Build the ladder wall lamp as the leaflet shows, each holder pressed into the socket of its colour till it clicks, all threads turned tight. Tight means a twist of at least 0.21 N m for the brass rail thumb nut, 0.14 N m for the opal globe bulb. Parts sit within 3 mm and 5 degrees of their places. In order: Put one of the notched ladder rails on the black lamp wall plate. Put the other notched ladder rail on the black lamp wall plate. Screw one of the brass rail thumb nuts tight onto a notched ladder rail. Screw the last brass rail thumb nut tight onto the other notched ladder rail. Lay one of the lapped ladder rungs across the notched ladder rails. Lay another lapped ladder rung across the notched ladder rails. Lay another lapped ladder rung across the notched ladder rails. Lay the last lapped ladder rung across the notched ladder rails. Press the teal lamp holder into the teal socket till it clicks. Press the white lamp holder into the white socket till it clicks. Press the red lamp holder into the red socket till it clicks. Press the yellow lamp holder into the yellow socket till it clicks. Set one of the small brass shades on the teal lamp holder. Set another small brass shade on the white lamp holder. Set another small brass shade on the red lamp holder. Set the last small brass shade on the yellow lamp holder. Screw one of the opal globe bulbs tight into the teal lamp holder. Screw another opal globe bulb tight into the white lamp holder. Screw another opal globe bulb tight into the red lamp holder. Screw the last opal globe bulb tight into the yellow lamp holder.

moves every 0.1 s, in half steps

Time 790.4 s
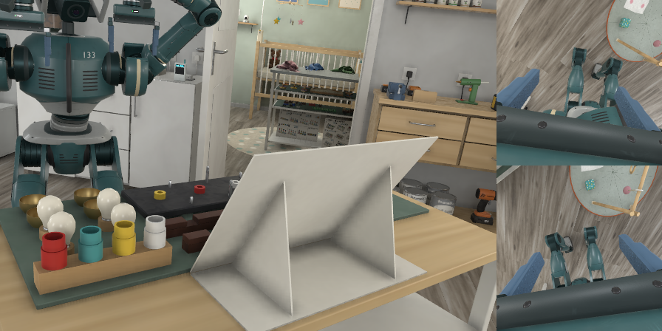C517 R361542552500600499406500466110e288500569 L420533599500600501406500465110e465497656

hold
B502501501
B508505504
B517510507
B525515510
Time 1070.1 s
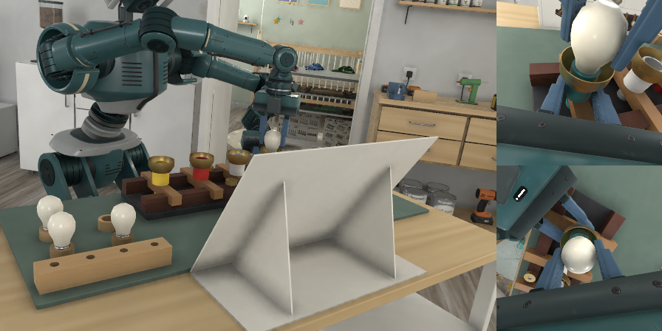C517 R523576546500600499597500474044e451511528 L523592545521539410403500477037e523556667

hold
hold
R500500500500504500514 L500500500501496502519
hold
hold
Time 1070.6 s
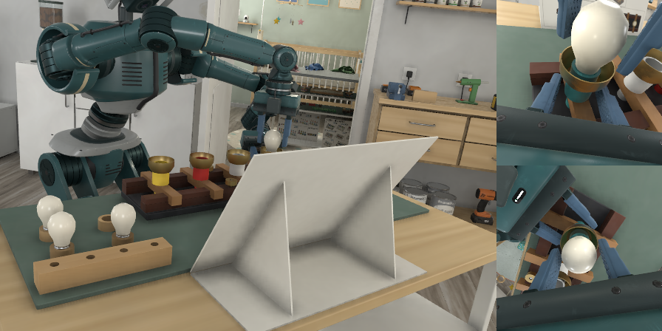C517 R523576546500600499596499473057e451510528 L523592545522539411403500475055e523556666

hold
R500496500 L500500503
R500476500e499484508 L497494517
R500450500 L494486533
R496426498500496500500 L490482541
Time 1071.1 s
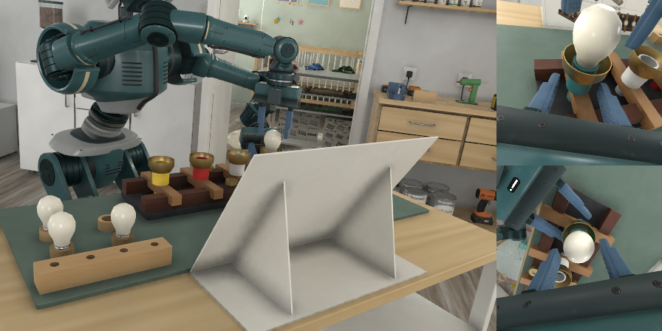C517 R523569546501600499596499473057e450507530 L522590549523539411403500475056e522555670

R490412490500490500500 L488482542
R477414467500474500500 L488482542
R462430449500454500504 L486480542
R449462431501438502500 L475482534
R439488421501430502500 L466482524
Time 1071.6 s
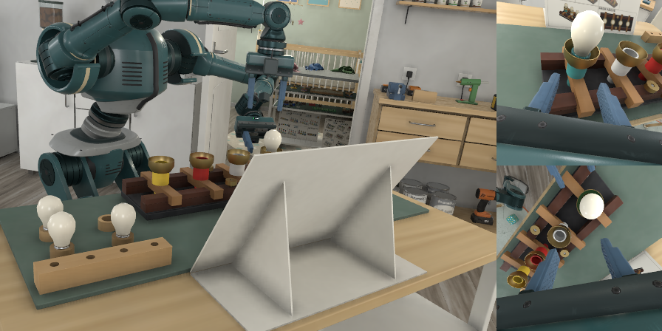C517 R514552533500600499599500512061e441499522 L517585560523539411403499475056e519551681

R437508414500426500500 L459488504
R437518417500426500500 L456496482
R437524414500426500500 L454500469e514518454
R437522414500426500500 L455500463e515520448
R437522417498426501500 L456502462e511524443
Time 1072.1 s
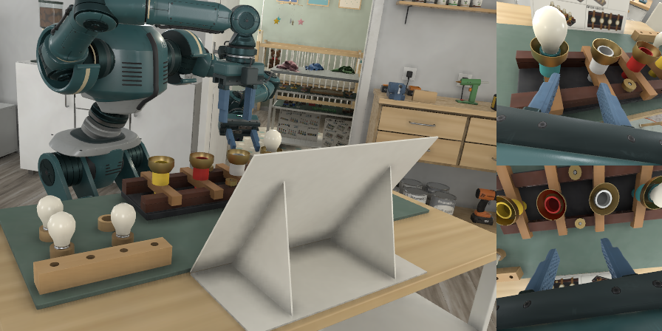C517 R497556510501600500569500572061e423501501 L505584554523539411403500475056e521555674

R437522417498426501500 L456502462e507526441
R437522417501426502500 L461502469e505520448
R436522416501424502500 L468502476e503516459
R439522416500426500500 L482502485e501512477
R440520418500426500500 Le500504493
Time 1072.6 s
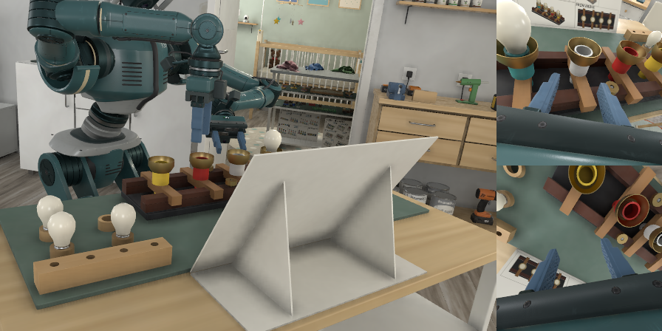C517 R480562487501600500507500600061e406508489 L497584548523539411403500475056e522560662

R437520417498426501500
R437522417498426501500
R436522416500424500500e445522485
R439522416500426500500
R439524416500426500500
